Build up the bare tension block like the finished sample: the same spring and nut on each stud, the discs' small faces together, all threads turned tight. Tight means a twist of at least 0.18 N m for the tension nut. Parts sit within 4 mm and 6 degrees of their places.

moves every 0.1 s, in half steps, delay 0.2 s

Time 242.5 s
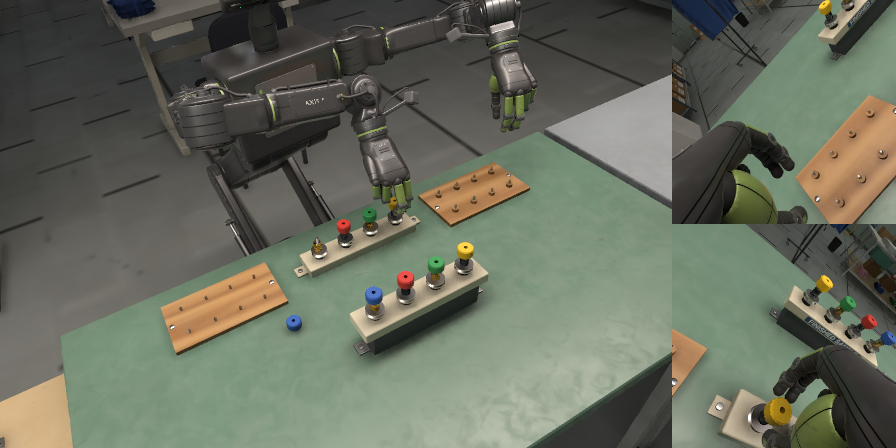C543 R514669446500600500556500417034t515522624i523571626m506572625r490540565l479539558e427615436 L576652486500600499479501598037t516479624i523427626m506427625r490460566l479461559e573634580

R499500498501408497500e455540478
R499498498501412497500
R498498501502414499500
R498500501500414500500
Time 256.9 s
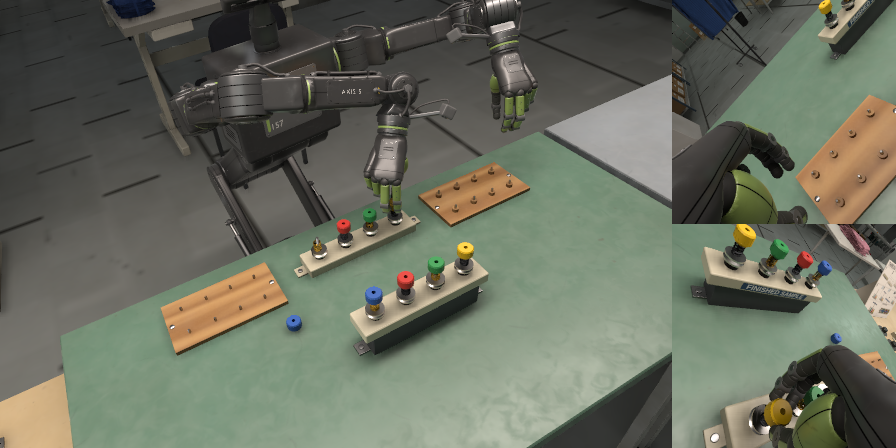C543 R514670446500600500470500405017t510529624i524562625m505562625r490543556l478542551e449607451 L576652486500600500479500598037t516479624i523427626m506427625r490460566l479461559e573634580

Rt515527490
hold
hold
R498498501500500500500t516527489
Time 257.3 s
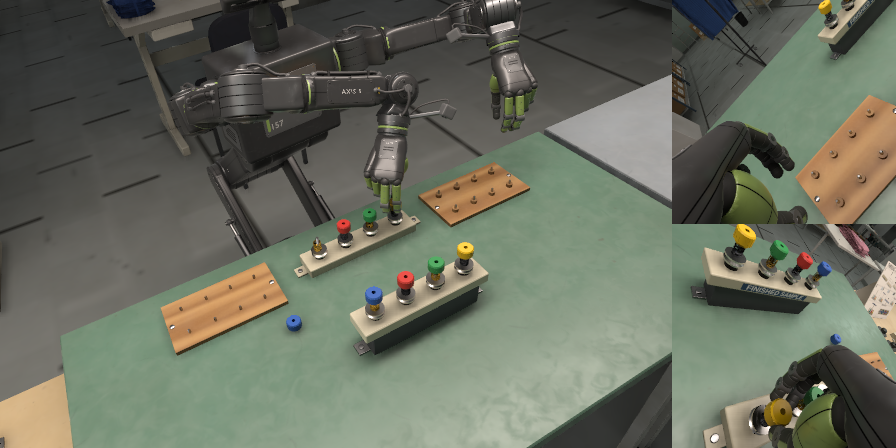C543 R514670446500600499470499405017t511529624i524562625m505562625r490543556l478542551e449607451 L576652486500600500479500598037t516479624i523427626m506427625r490460566l479461559e573634580

hold
hold
hold
hold
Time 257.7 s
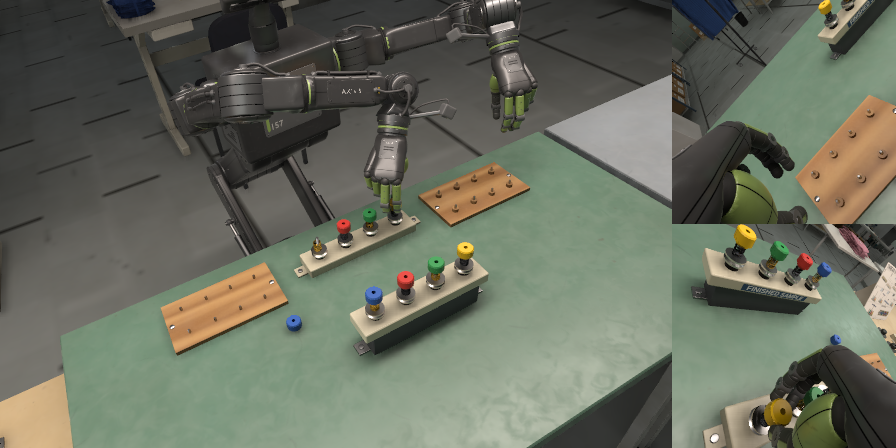C543 R514670446500600498471498404017t511529624i524562625m505562625r490543556l478542551e449607452 L576652486500600500479500598037t516479624i523427626m506427625r490460566l479461559e573634580

R496498500502500499500t510515495i498491497m500494497
R494498501502498499500t501501500i500499500m500499500
R494498501502498499500t500498500i500502500m500502500
R495498502502498499500t500497500i500504500m500504500
R496498502t501494500i500508500m500509500r500499502l500499501
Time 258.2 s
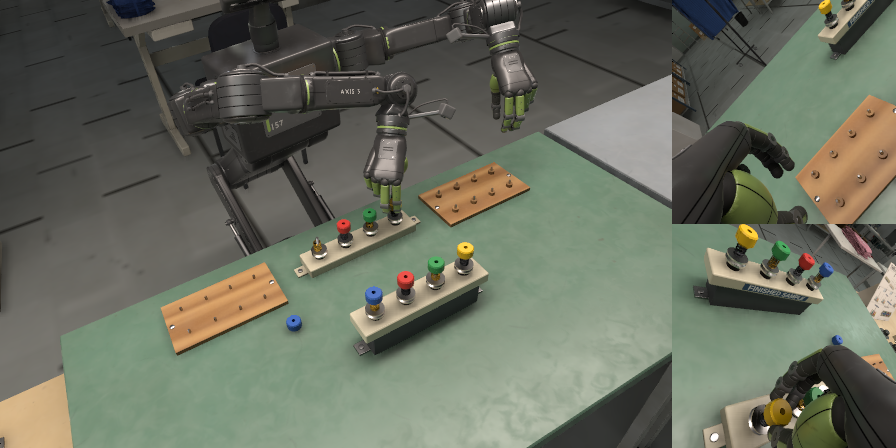C543 R514670446500600499472499404019t511528624i525563625m505562625r490543556l478542551e448607451 L576653486500600500479500598037t516479624i523427626m506427625r490460566l479461559e573634580

R498498501500498500500t503494500i499508499r500498504l500498504
Rt503496501i499505500m501505501r500497505l501497504
R498498501500500500500t502499500r500499506l501499505
R498496501t501500500m501501500
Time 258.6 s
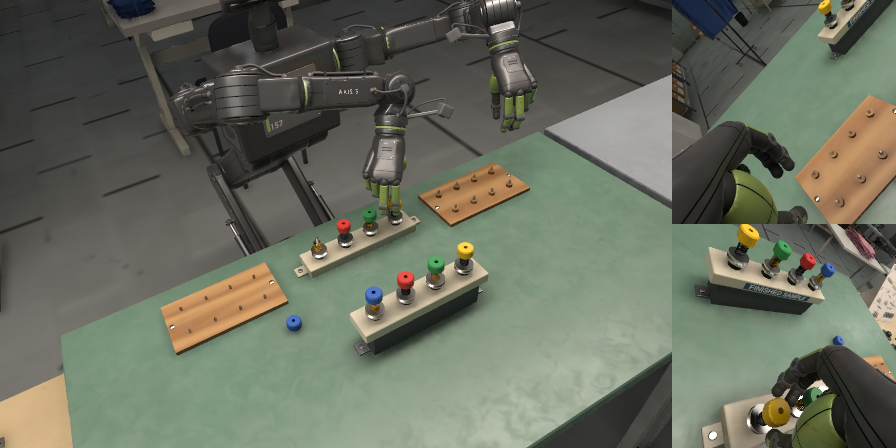C543 R514670446500600500474500404034t513522624i524571625m505571625r490542559l478540553e448607451 L576652486500600500479500598037t516479624i523427626m506427625r490460566l479461559e573634580

R496490502t501500500m500501500r500501503l500500502
R496480500r500500502l500500502
R492462492r500500502
R484450483l500500502
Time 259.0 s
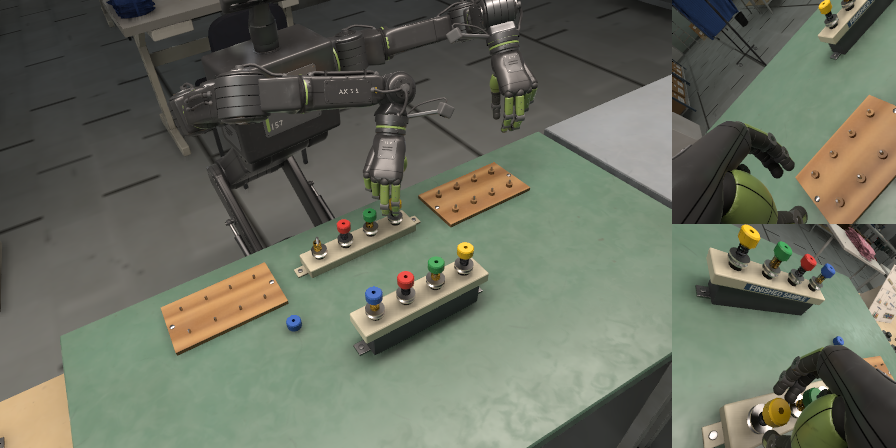C543 R514668446500600500473500404035t515521624i524572625m506572625r490541564l478539557e447606451 L576652486500600500479500598037t516479624i523427626m506427625r490460566l479461559e573634580

R463462460500496500500r500499501
R441484436500488500500r500499501l501500501
R431502423500482500500e415496456
R429510422500478500500e410502459
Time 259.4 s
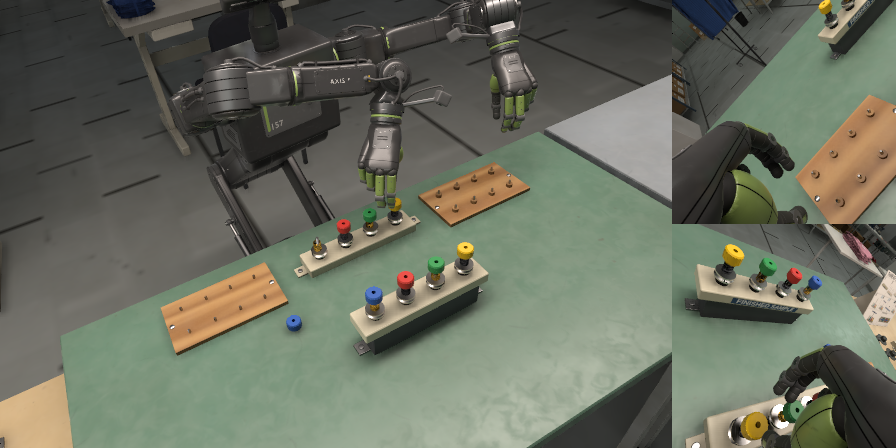C543 R509661440500600500476500403036t515521624i524572625m506572625r490540566l478539559e438604446 L576652487500600500479500598037t516479624i523427626m506427625r490460566l479461559e573634580

R429512424500474500500e406510460
R429512424500474500500e403518464
R431512423500474500500e405520472
R431514423500474500500e407526477
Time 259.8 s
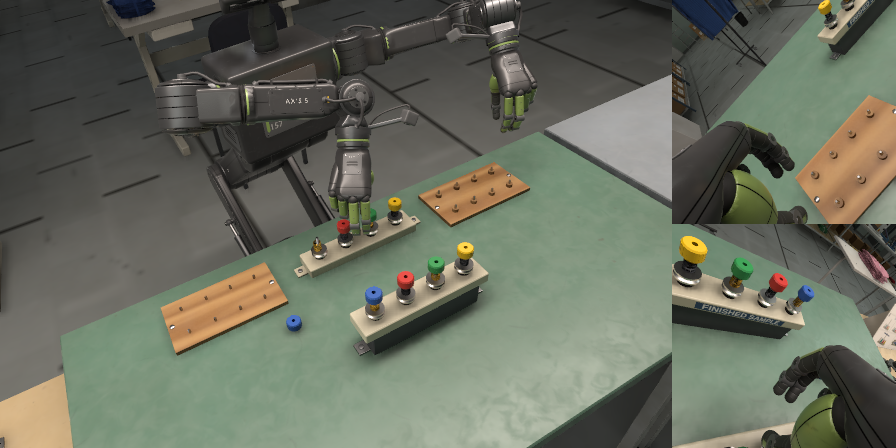C543 R494663423500600500493500400036t515521624i524572625m506572625r490540566l479539559e417605437 L576652486500600500479500598037t516479624i523427626m506427625r490460566l479461559e573634580

R431512423500476500500e408528484
R429512422500476500500e413528490
R431512421499474498500
R432514425499474498500
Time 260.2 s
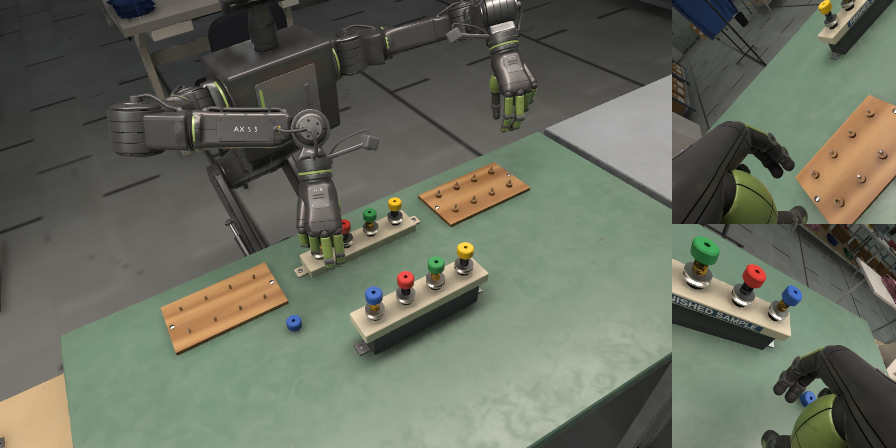C543 R478667404500600500514500401036t515521624i524572625m506572625r490540566l479539559e398611434 L576652486500600500479500598037t516479624i523427626m506427625r490460566l479461559e573634580

R437522431500476500500
R446530443500476500500
R466534462500476500500
R484532483498476501500
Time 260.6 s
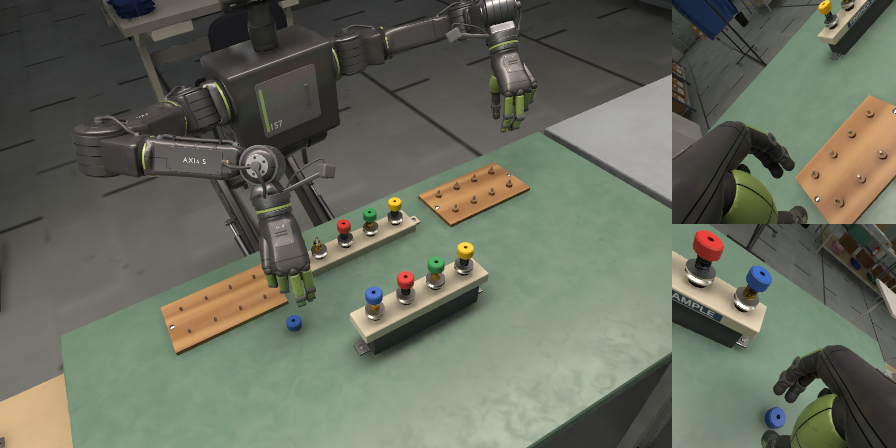C543 R466670390500600501530501405036t515521624i524572625m506572625r490540566l479539559e383619433 L576652486500600500479500598037t516479624i523427626m506427625r490460566l479461559e573634580

R494522496497482499500e487510501
R497512503499490498500
R499502503
R499500503500498500500
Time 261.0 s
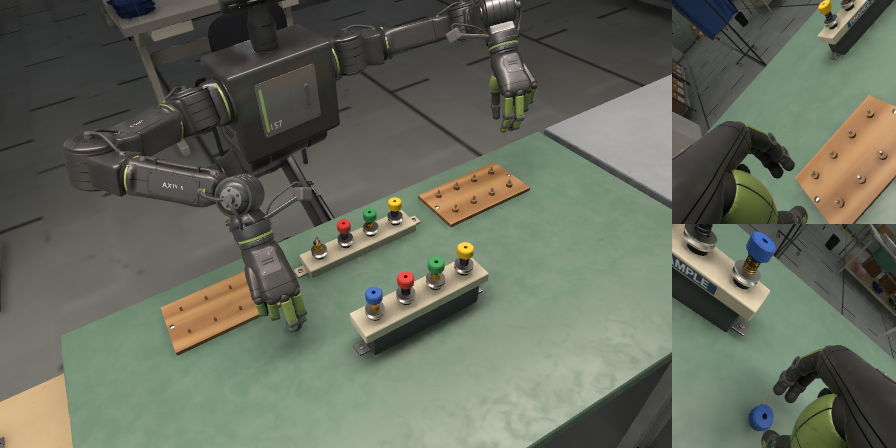C543 R463677386500600500544500410036t515521624i524572625m506572625r490540566l479539559e379622434 L576652486500600500479500598037t516479624i523427626m506427625r490460566l479461559e573634580

hold
hold
R498502501
R498510501
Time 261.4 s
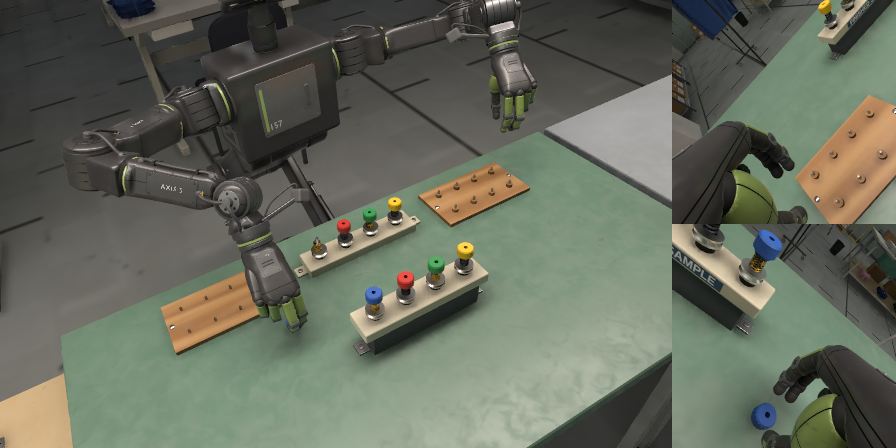C543 R463677386500600500546500411036t515521624i524572625m506572625r490540566l479539559e379623434 L576652486500600500479500598037t516479624i523427626m506427625r490460566l479461559e573634580

R501522502
R501528502
R498524501 L498498501
R498516501
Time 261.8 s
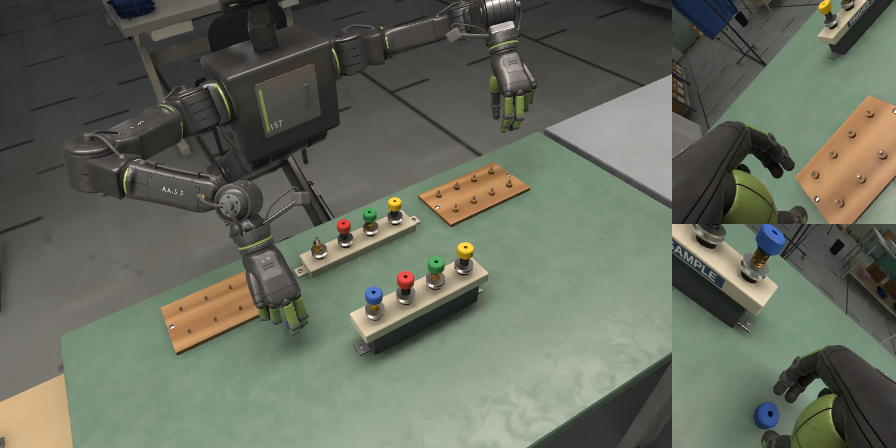C543 R463681386500600500546500411036t515521624i524572625m506572625r490540566l479539559e379624433 L576652486500600500479500598037t516479624i523427626m506427625r490460566l479461559e573634580

R499508503
R499504503
hold
Rt500505500i500495500m500495500
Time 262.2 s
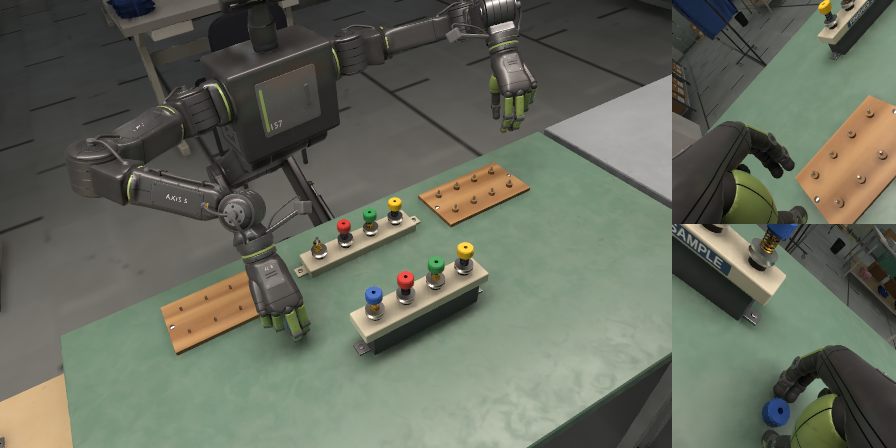C543 R463684386500600500546500411036t515521624i524572625m506572625r490540566l479539559e379625433 L576652486500600500479500598037t516479624i523427626m506427625r490460566l479461559e573634580

R498498501500502500500
Ri500495500m500495500
Rt500504500i500495500m500495500
Ri500495500m500495500
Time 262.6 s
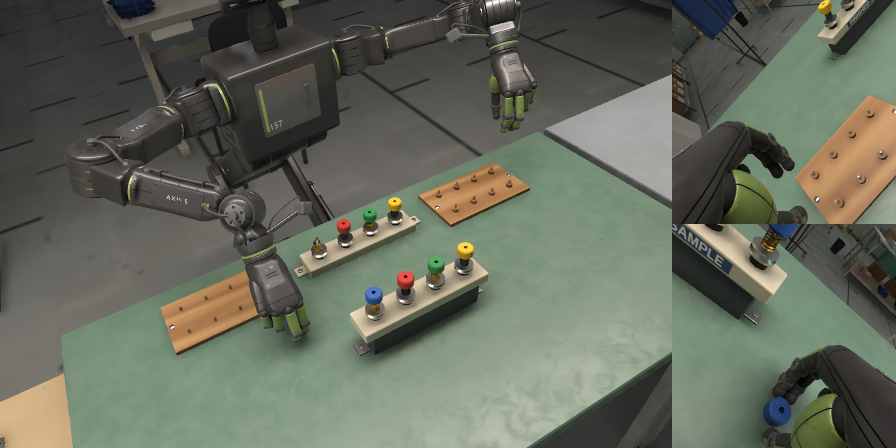C543 R463684386500600500545500411027t515525624i524568625m506568625r490540566l479539559e380625433 L576652486500600500479500598037t516479624i523427626m506427625r490460566l479461559e573634580

Rt500504500i500495500m500495500
Rt500499500i500500499m500495500
Rt501503499i500498499m500499499
R498494501t501511498i499495499m500497498r500500498l500500499
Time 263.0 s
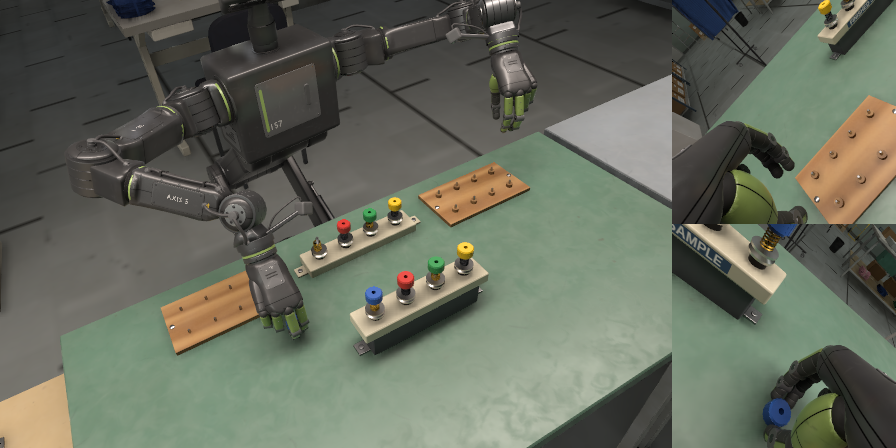C543 R463684386500600500545500411022t515527625i524564626m506563626r490540566l479539559e380625433 L576652486500600500479500598037t516479624i523427626m506427625r490460566l479461559e573634580

R498488501t501515496i499493498m500496497r500500497l500500497
R498472501i499493498m500495498
R499454503i499492498m500494498r500500497l501500497
R501434508500494500500r500500497e497474508
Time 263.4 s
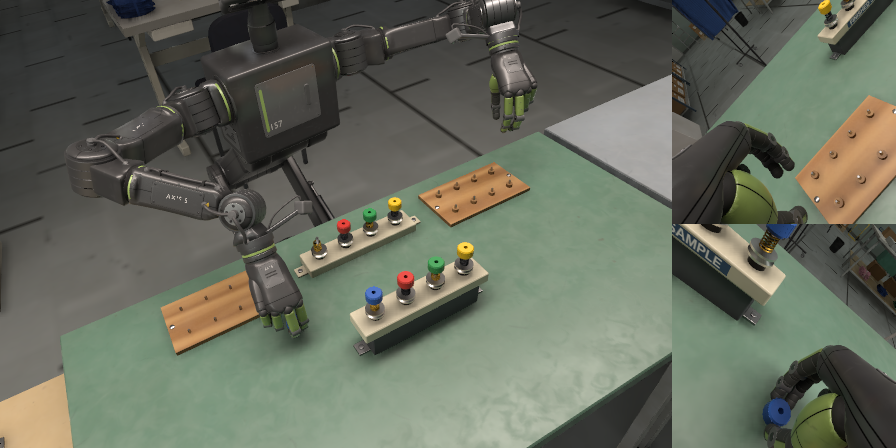C543 R463683386500600500545500411020t515528624i524564625m506563625r490540564l479539558e379625433 L576652486500600500479500598037t516479624i523427626m506427625r490460566l479461559e573634580

R506422519500484500500l501501498e496468511
R513434545500474500500t502512497r500500497l500500498
R519454568500466500500
R520468581500464500500r500501497l500500498
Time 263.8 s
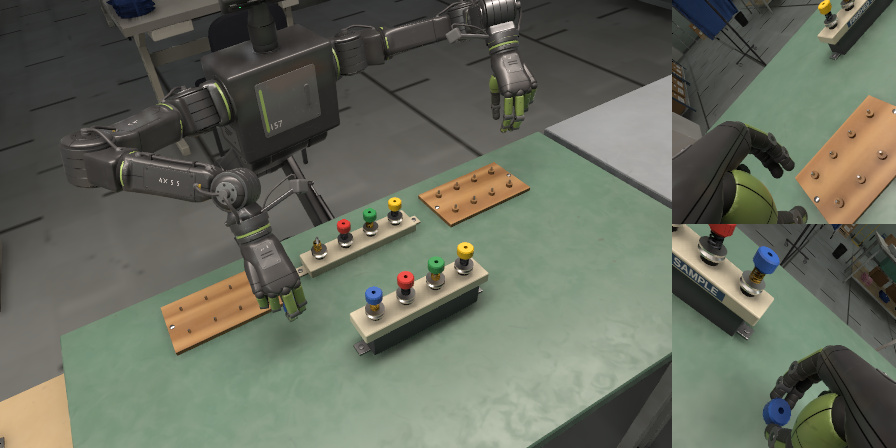C543 R464669389500600500552500414019t514528624i524563626m506562625r490540561l479540555e378619435 L576652486500600500479500598037t516479624i523427626m506427625r490460566l479461559e573634580

R521476583502464499500t502513497i498492498l500501498
R524478584502464499500t502515496i498491497m500493497
R524480584502462499500t502517495i498490497m499492497r499501499l500501499
R522484580500462500500t502518495i499489497r499501499l500501499e499490503
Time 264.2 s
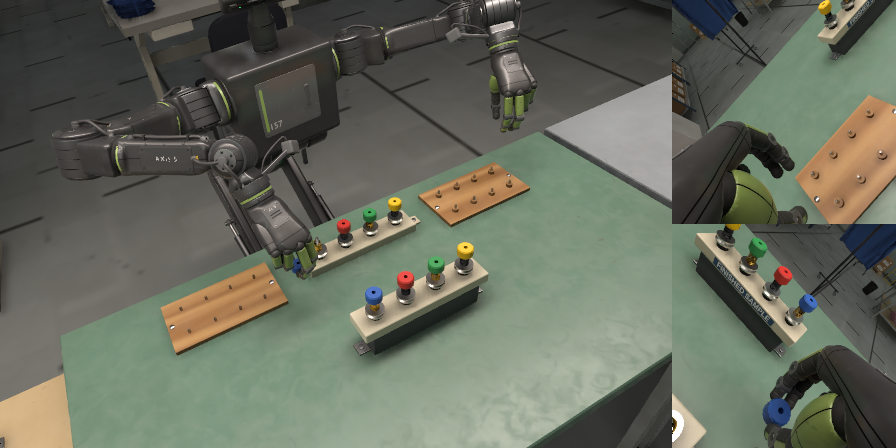C543 R469663406500600500573500431019t515528624i524563626m506562625r490541558l479540552e375619436 L576652486500600500479500598037t516479624i523427626m506427625r490460566l479461559e573634580

R518492571500464500500
R513504549502466499500m500493497r500501499
R506514528502468499500
R500514511502474499500
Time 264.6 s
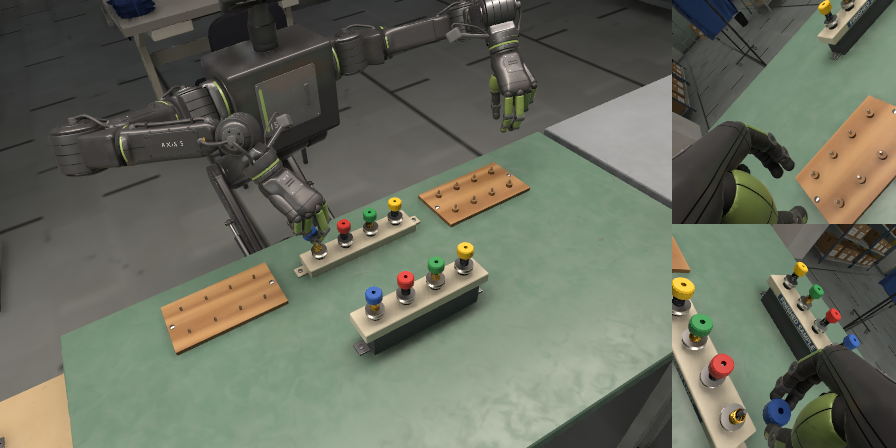C543 R473661423500600499589500454018t515528624i525563626m505561625r490541557l478541551e375618436 L576652486500600500479500598037t516479624i523427626m506427625r490460566l479461559e573634580

R499508503502484499500
R498504501502492499500
hold
hold
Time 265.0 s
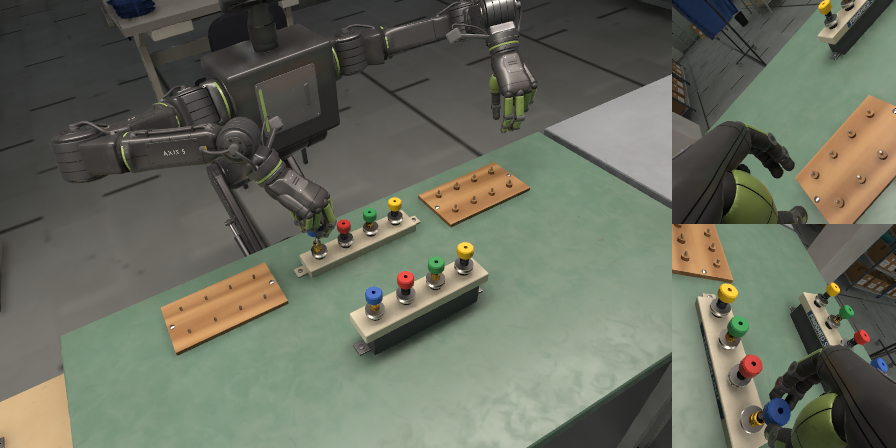C543 R474664425500600500595500469018t515528624i525563626m506561625r490542556l478542551e375620436 L576652486500600500479500598037t516479624i523427626m506427625r490460566l479461559e573634580

hold
R498500501
R500502500503500497500
R500504500505500496500
R498504501507500495500i497489496m500494498r500501499
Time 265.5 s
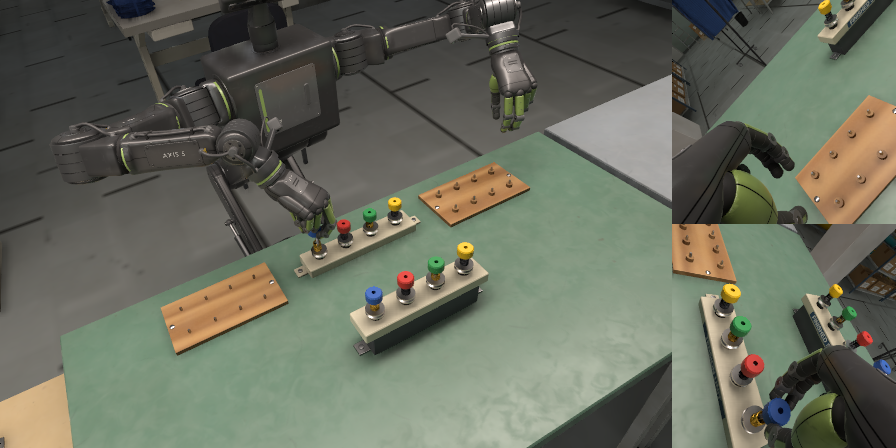C543 R474664425500600501595500470018t515528624i525563626m506561625r490542556l478542551e375621435 L576652486500600500479500598037t516479624i523427626m506427625r490460566l479461559e573634580

R498506501507500495500
R498508501
R498510501
R499510503
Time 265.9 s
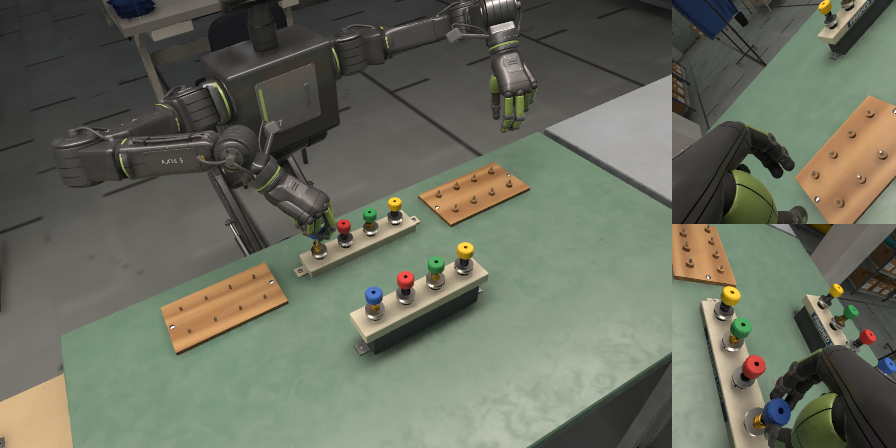C543 R474666425503600505595498469019t515528624i524563626m506562625r490543556l478542551e374623435 L576652486500600500479500598037t516479624i523427626m506427625r490460566l479461559e573634580

R499510503
R498508501
R498506501
hold
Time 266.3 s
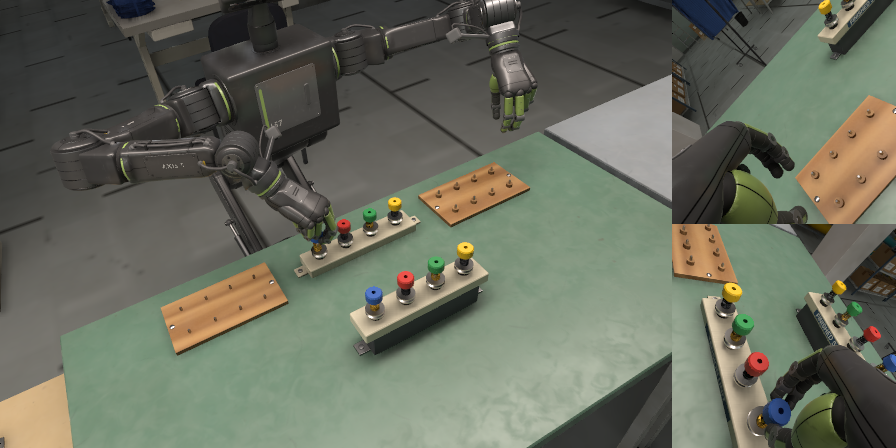C543 R474668425503600505595498469019t515528624i524563626m506562625r490543556l478542551e374624435 L576652486500600500479500598037t516479624i523427626m506427625r490460566l479461559e573634580

hold
R498500501497510503500t503519494i498487495m500493497
R497498503495520504500e506480504
R497498503493524505500
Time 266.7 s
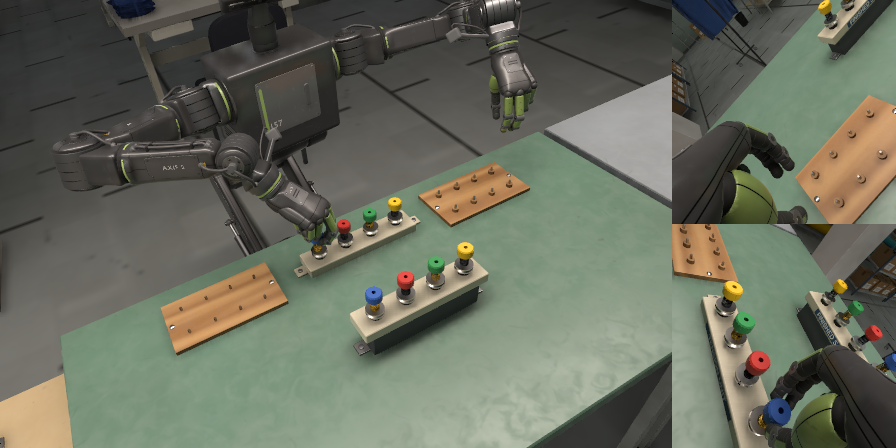C543 R475669425503600505595498469019t515529624i524563626m506562625r490543556l478542551e374623435 L576652486500600500479500598037t516479624i523427626m506427625r490460566l479461559e573634580

R497498503493528505500
R497498503495550504500
R497498503499574503500
R495498504499590503500
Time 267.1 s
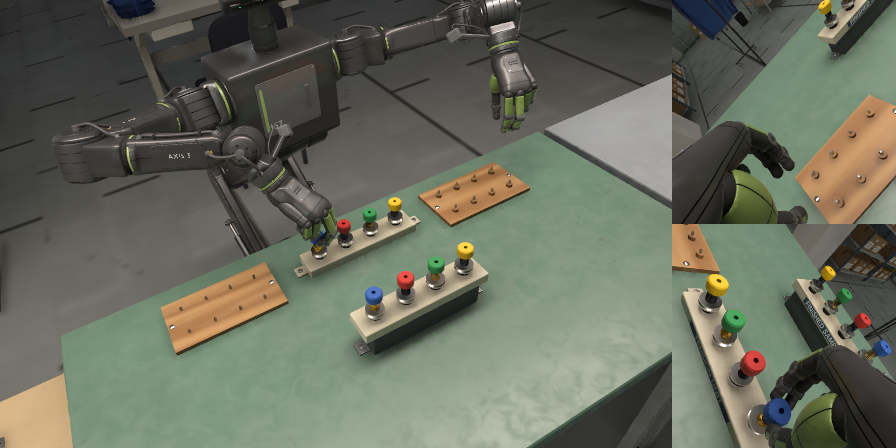C543 R474669425500600500586500450018t514529624i524563625m506562625r490543556l478542551e377618436 L576652486500600500479500598037t516479624i523427626m506427625r490460566l479461559e573634580

R497498503499598503500e577452497
R497498503498602501500
R497498503498604501500e600458504
R497498503501604502500
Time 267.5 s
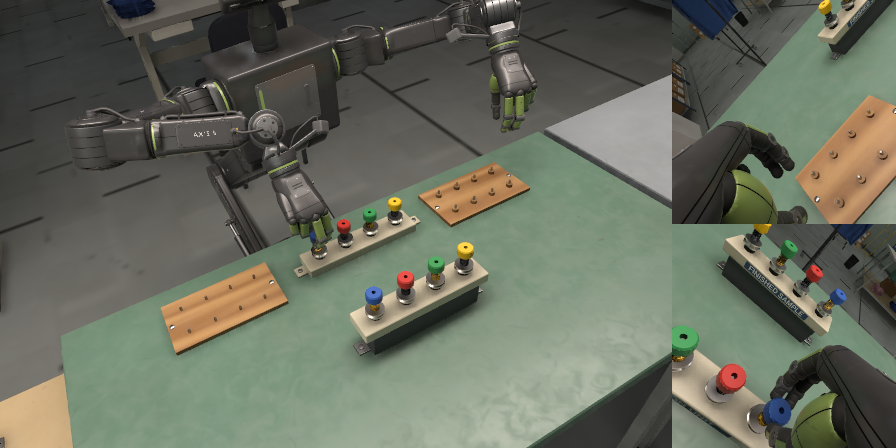C543 R474669425500600500536500407018t514529624i524563625m506562625r490543556l478542551e392610435 L576652486500600500479500598037t516479624i523427626m506427625r490460566l479461559e573634580

R497498503501602502500
R497498503501602502500e593476518
R497498503498602501500e589468529
R499498503498596501500e577472532
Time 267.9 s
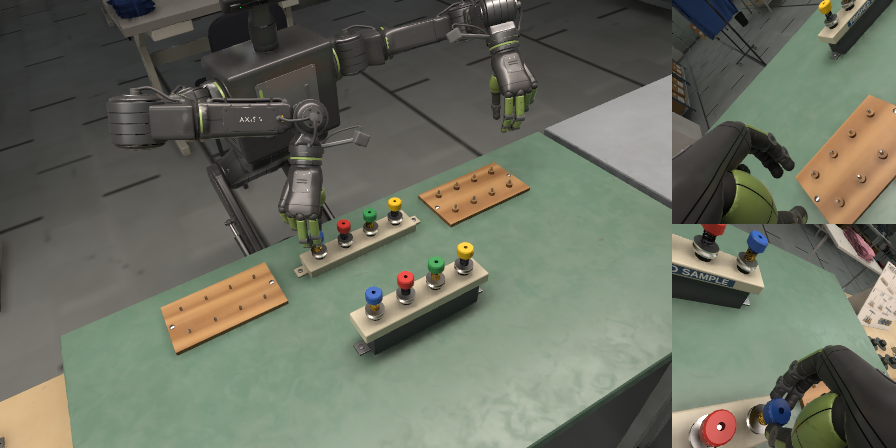C543 R474669425500600500462500408018t514529624i524563625m506562625r490543556l478542551e412604437 L576653486500600500479500598037t516479624i523427626m506427625r490460566l479461559e573634580

R499498503500590500500t503517495i498488496e566480530
R498498501500572500500t502508498i499494498m500497499e549488522
R498498501500550500500t500499500i500501500m500501500
R498498501500514500500t500497500i500503500m500503500
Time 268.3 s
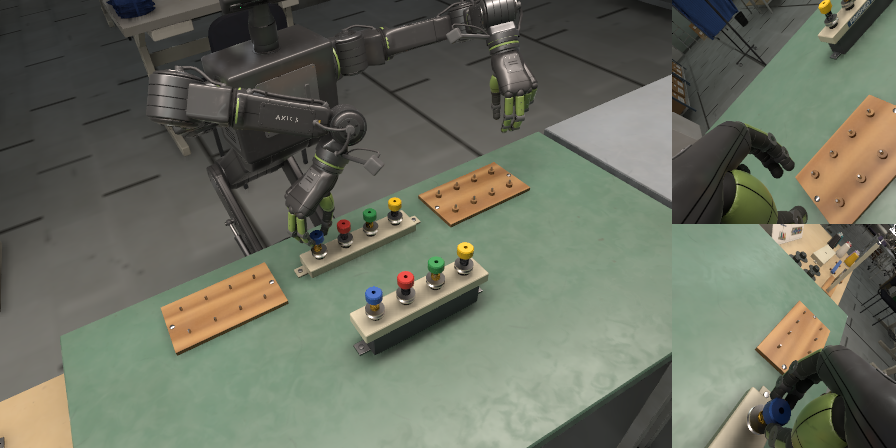C543 R474669426500600500411500454018t515529624i525563625m506562625r490543556l478542551e426600443 L576653486500600500479500598037t516479624i523427626m506427625r490460566l479461559e573634580

R496498502500476500500t500496500i500504500m500504500
R496498500502436499500t501494500i499507500m500508500r500499502l500499502
R496498500502406499500t501496500m500507500r500498506l500499503e446480497
R496498500501392497500r500499505l501497504
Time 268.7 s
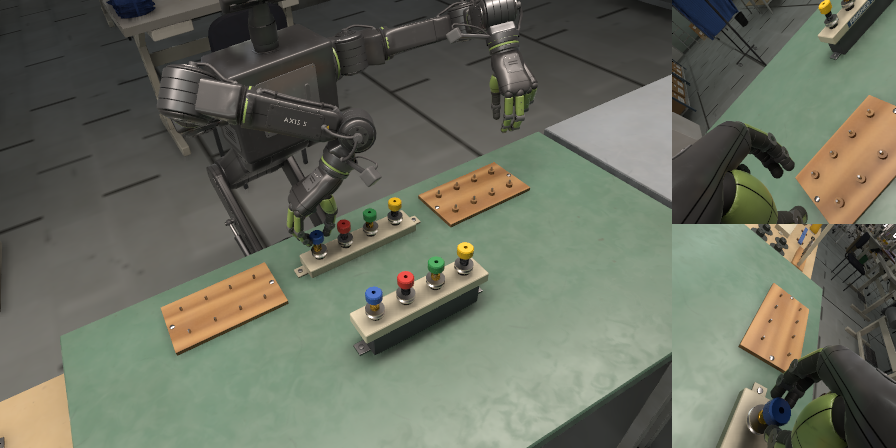C543 R474669426500600500411500454026t514525624i525567625m506566625r490543556l478541551e424599443 L576653486500600500479500598037t516479624i523427626m506427625r490460566l479461559e573634580

R496498500501390497500i500501500m500501500r500499503l501499505
R497498499499388498500r500500502l500500503e405504487
R498498501499388498500r500500502l500500503
R498498501502390499500r500500502
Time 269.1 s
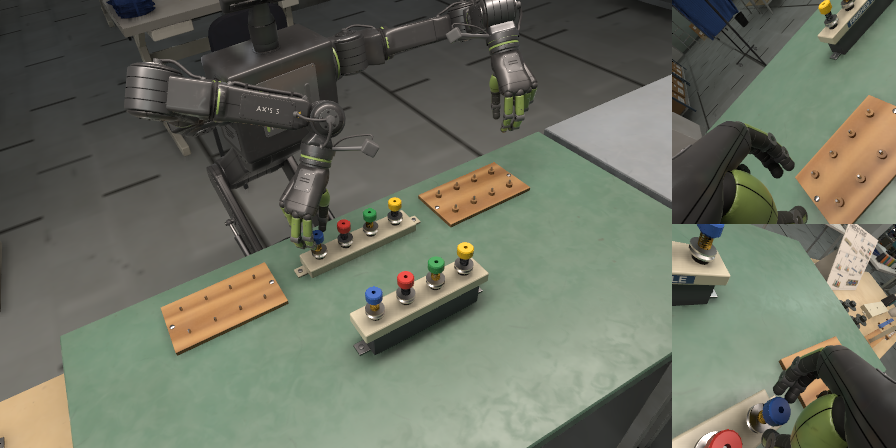C543 R474669425500600500471500404034t515522624i524572625m506572625r490541561l479539556e406597441 L576652487500600500479500598037t516479624i523427626m506427625r490460566l479461559e573634580

R497498499502390499500r500500502e393544490
R497498499499396498500r500500502l501500501
R497498499499404498500r500500502
R497500499502410499500l500500501
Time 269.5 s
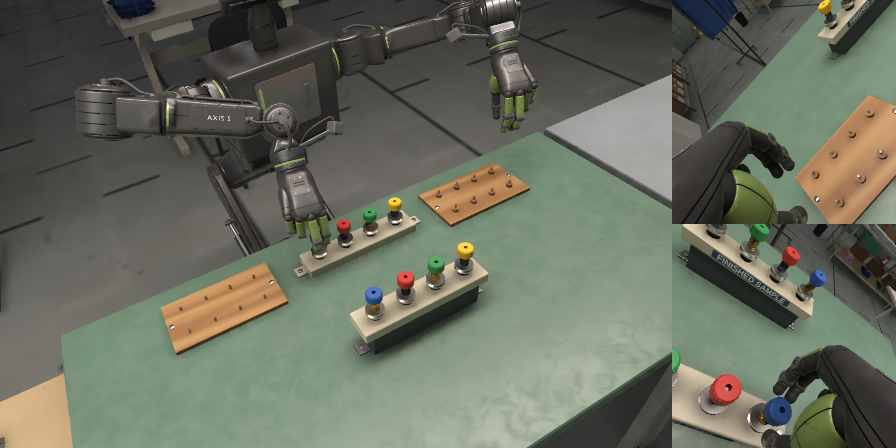C543 R474669425499600500551500414034t515522624i524572625m506571625r490541564l478539558e384606438 L576653486500600500479500598037t516479624i523427626m506427625r490460566l479461559e573634580

R499500498502416499500r500499501e461542495
R499498498501420497500
R500498500501420497500e492562482
R500498500500416500500e509580472
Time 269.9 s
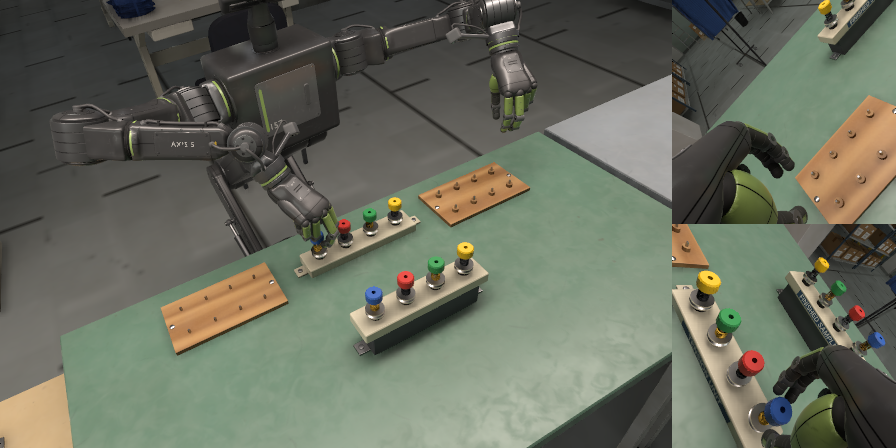C543 R474669425500600500595500469034t515522624i524572625m506571625r490540566l478539560e376615437 L576652486500600500479500598037t516479624i523427626m506427625r490460566l479461559e573634580

R497500499500410500500e527578471
R498500501499402498500
R499500503499398498500
R502498504499398498500
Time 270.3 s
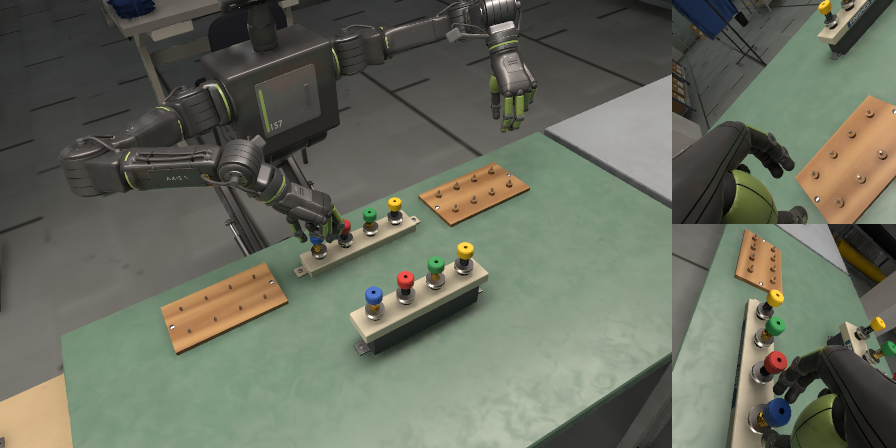C543 R474669425499600500597501525034t515522624i524572625m506571625r490540566l478539560e381630431 L576652486500600500479500598037t516479624i523427626m506427625r490460566l479461559e573634580

R502498504500402500500t500503500i500497500m500496500
R501498502500422500500t500504500i500495500m500495500
R498498501500444500500t500504500i500495500m500495500e555498496
R496498502500470500500t500504500i500495500m500495500
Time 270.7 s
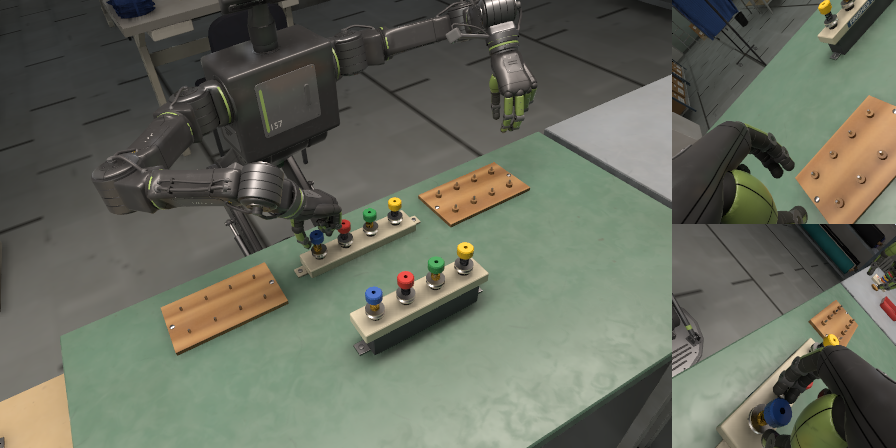C543 R475669425500600500556500583031t515523624i524570625m506569625r490540566l478539560e397634428 L576652486500600500479500598037t516479624i523427626m506427625r490460566l479461559e573634580

Ri500495500m500495500
R496498502500498500500t500501500i500495500m500495500
Rt500498500i500495500m500497500
R498498501500502500500t500505499i499498499m500497499
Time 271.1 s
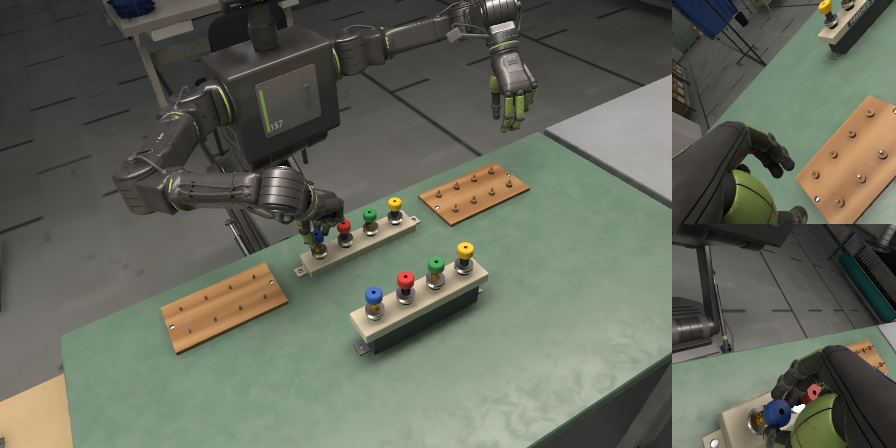C543 R475669425500600500539500592022t515526624i524564626m506563626r490540566l478539560e401633428 L576652486500600500479500598037t516479624i523427626m506427625r490460566l479461559e573634580

R497500499498518501500t501514497i499495498m500495497r500501498l501501498
R497498497498540501500t502522494i498492497m500492496r500500497
R497498499500570500500m500491496r500500497l501500497e435496507
R496498500500594500500i498490497m499490496r500500497l500500498
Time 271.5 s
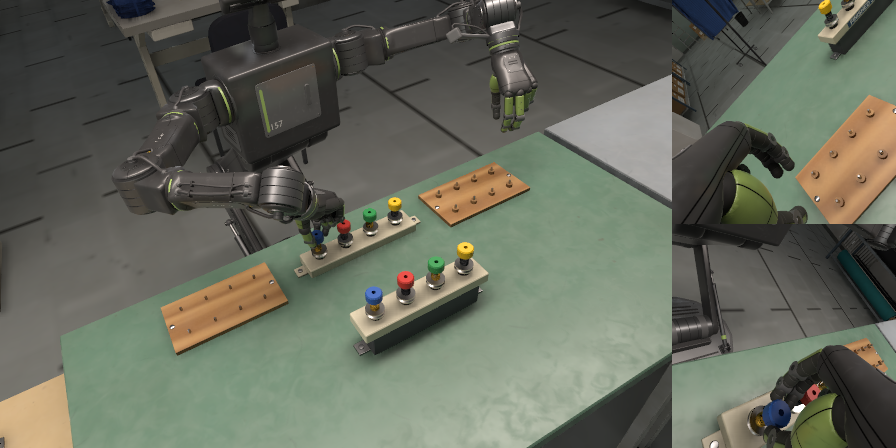C543 R475669425500600500547500588020t515528624i524563625m506562625r490540565l479539559e397633428 L576652486500600500479500598037t516479624i523427626m506427625r490460566l479461559e573634580

R496498500498606501500r500500497l500500498
R496498500498608501500r500500497l500500498e424472525
R496498500499600498500r500500497l501501498
R496498502499592498500e461464521
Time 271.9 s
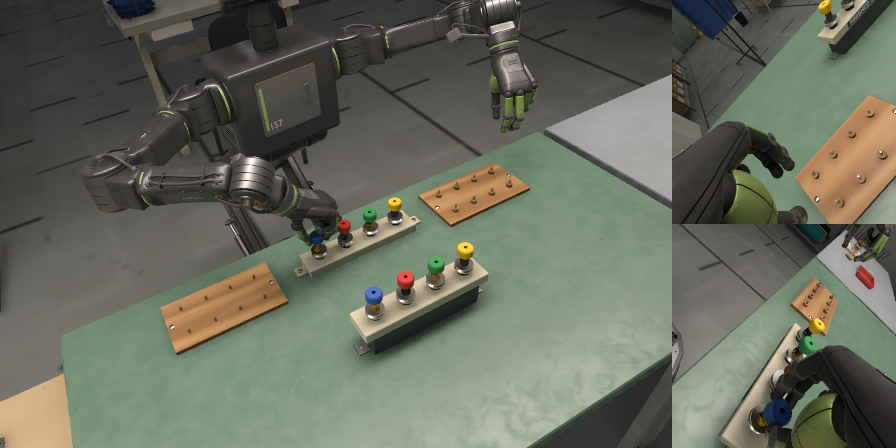C543 R475669425499600500593501538019t514529624i524563625m505562625r490540561l479540556e380630432 L576652486500600500479500598037t516479624i523427626m506427625r490460566l479461559e573634580

R496498502500588500500i498489497r500501497l500501498
R496498502498586501500
R496498502499586503500
R496498502499588503500r499501499l500501498e538454501
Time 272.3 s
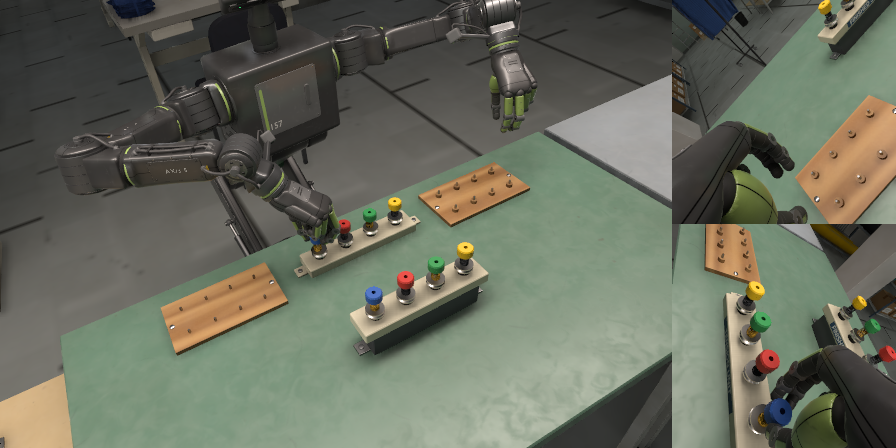C543 R475669425500600501596500471019t514529624i524563626m505562625r491541558l479541553e375623435 L576652486500600500479500598037t516479624i523427626m506427625r490460566l479461559e573634580

R496498502499594503500
R495498502499600503500e575448498
R496498502499606503500t504518494r500502499
R497498503497610503500e607456501
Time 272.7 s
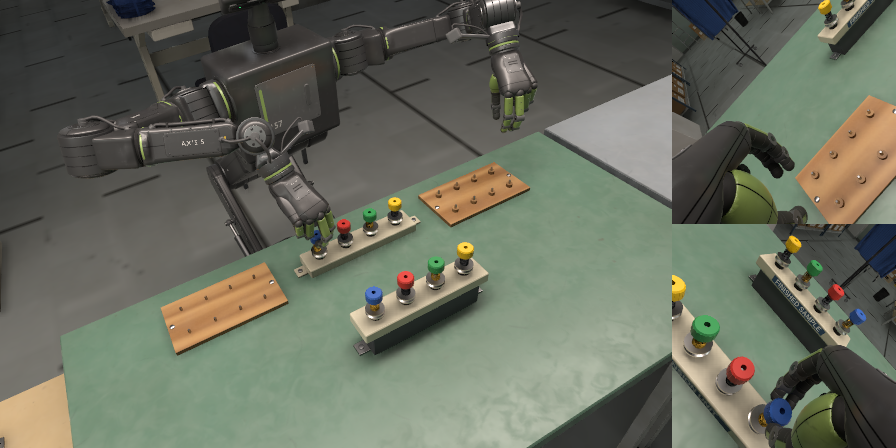C543 R474669425501600501557500418019t514529624i523563626m505562625r490542557l478542551e385614435 L576652486500600500479500598037t516479624i523427626m506427625r490460566l479461559e573634580

R497498503498612505500
R497498503500612504500e612474512
R497498503500612504500e605464526
R497498503499610503500e597458536
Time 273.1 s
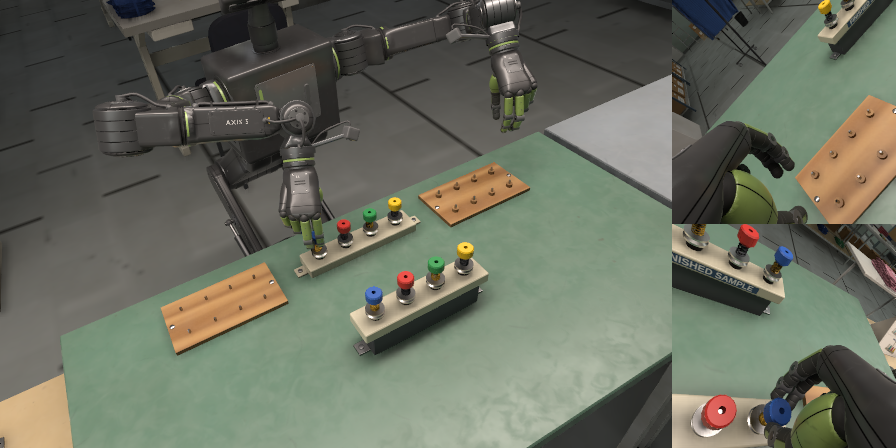C543 R474669425501600500480500402018t516529624i524563626m505562625r490543556l478542551e407606436 L576652486500600500479500598037t516479624i523427626m506427625r490460566l479461559e573634580

R497498503499604503500t501518494e581476530
R497498503501592502500t500512497i499492498m500494498e564486526
R498498501500568500500t500503500i500498500m500499500
R498498501500538500500t500499500i500502500m500502500
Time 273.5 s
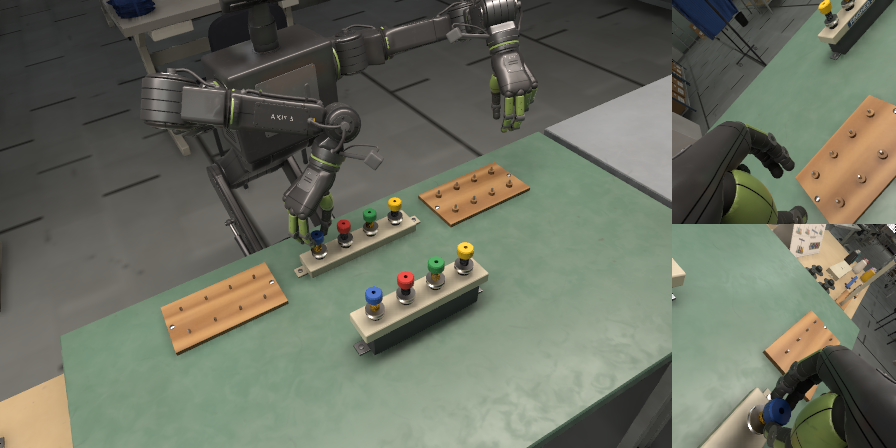C543 R474669425500600500416500445018t516529624i524563626m505562625r490543556l478542551e424600442 L576652486500600500479500598037t516479624i523427626m506427625r490460566l479461559e573634580

R496498502500496500500t501497500i500504500m500503500
R496498502500456500500t501494499i500508499m500508499r500499501l500500501
R496498502502420499500t500493500i500507500m500508500r500498504l500498504e458482499
R496498500502398499500t499497500i500504500m501506500r500499503l500499503
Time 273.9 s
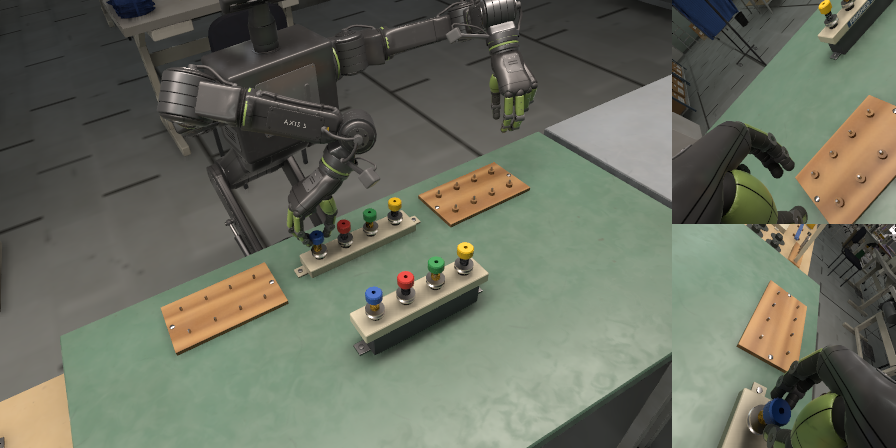C543 R474669426500600500409500459024t516526624i524566626m505565625r490543556l478542551e425600443 L576652486500600500479500598037t516479624i523427626m506427625r490460566l479461559e573634580

R496498500501390497500m501502500r500498506l501498505
R497498499501388497500r500500504l500500503e410498489
R497498499499388498500r500500504l500500503
R497498499499390498500r500500502l500500502
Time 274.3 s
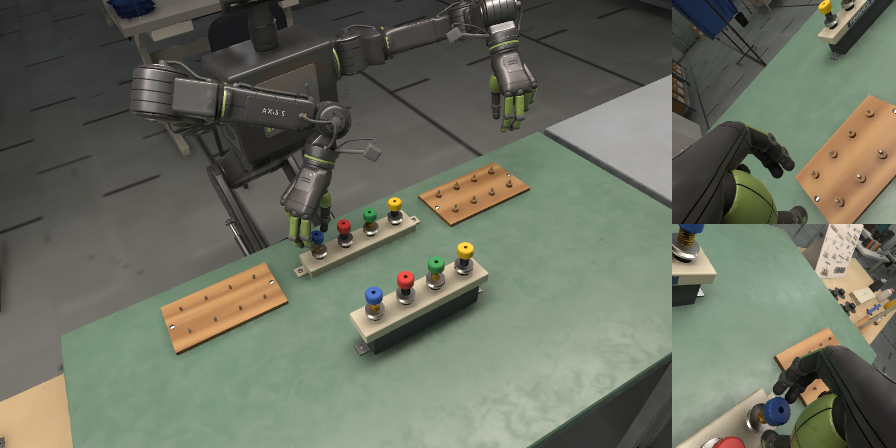C543 R474669425500600501471501404035t515522624i524572626m506571625r490541562l478540556e409598441 L576652486500600500479500598037t516479624i523427626m506427625r490460566l479461559e573634580

R498498501502390499500r500500502e392538488
R498498501502392499500
R497498499499400498500r500500502l501500501
R497500499499408498500e434546498
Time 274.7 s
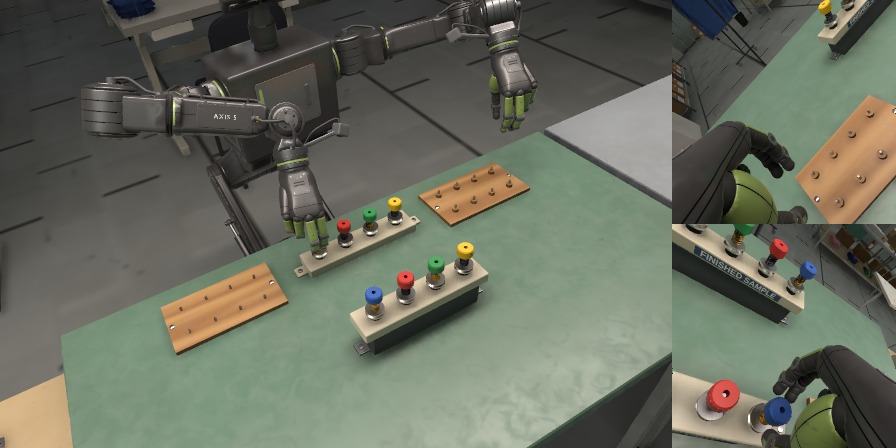C543 R474669425499600501542501409034t515522624i524572626m506571625r490541564l478540558e387605438 L576652486500600500479500598037t516479624i523427626m506427625r490460566l479461559e573634580

R497498499501414497500r500499501
R499498498502418499500l500499501
R499498498502420499500e486554484
R500498500499418498500e498572477
